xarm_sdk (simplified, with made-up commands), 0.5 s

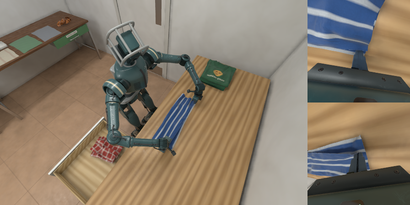R 506 -242 834, 0 32 -95, 0 -95 -32, 2. L 520 254 815, 0 0 -100, 0 100 0, 0. Base. Camera 646 -567 1902, -34 46 -82, 83 55 -4
right.set_servo_cartesian([505.9, -241.8, 834.0, -161.2, 0.1, 0.0])
right.set_gripper_position(16)
left.set_servo_cartesian([520.0, 253.6, 814.5, -179.8, 0.1, 180.0])
left.set_gripper_position(0)
base.move(0.0, 0.0, 0.0)

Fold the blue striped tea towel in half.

right.set_servo_cartesian([508.2, -244.7, 827.1, -158.2, 0.2, 0.0])
right.set_gripper_position(17)
left.set_servo_cartesian([523.4, 252.5, 849.0, -179.8, 0.2, 179.7])
left.set_gripper_position(85)
base.move(-0.2, 0.0, 0.0)
